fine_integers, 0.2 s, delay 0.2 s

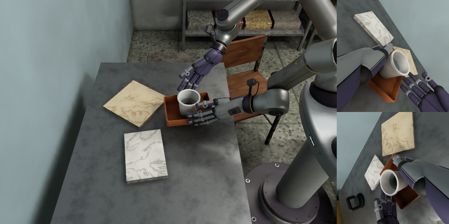R 583 -6 971, 3 99 -16, 65 -14 -75, 34, tips 61 114 82, 33 159 105, 5 170 110, -22 160 106. L 553 7 929, 54 -81 -23, -70 -59 41, 35, tips 61 -114 82, 33 -159 105, 5 -172 109, -22 -161 105. Camera 627 720 1637, 7 -66 -75, -100 -8 -2
58251,-572,97089,-16628,-5915,-5455,3379,6064,11423,8185,3347,15867,10529,550,17037,11041,-2224,16024,10599,55335,679,92947,19129,-5292,11890,3469,6075,-11404,8170,3348,-15872,10516,550,-17174,10893,-2232,-16090,10498

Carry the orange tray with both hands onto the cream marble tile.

66007,-2063,97367,-16729,-4642,-6472,3022,6073,11415,8192,3308,15873,10524,550,16260,11890,-2148,15533,11236,63357,-1354,93245,18064,-6834,10901,1974,6021,-11434,8183,3309,-15879,10510,550,-16218,11921,-2132,-15590,11198
